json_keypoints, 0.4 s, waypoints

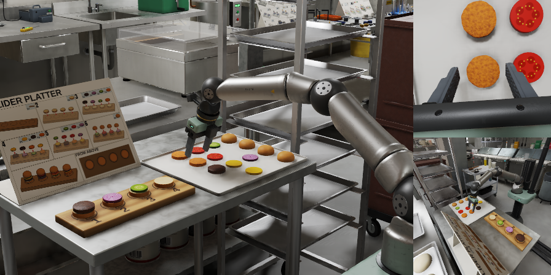R 799 -20 52, 34 0 -94, 0 -100 0, 66. Camera -555 1243 725, 68 -66 -32, -69 -72 0
{"arm": {"points": [757.7, -20.0, 164.5, 798.6, 23.0, 51.6, 798.7, -63.3, 51.8]}}

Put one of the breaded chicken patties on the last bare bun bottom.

{"arm": {"points": [757.4, -19.3, 133.8, 798.6, 23.4, 21.0, 798.6, -62.8, 21.3]}}
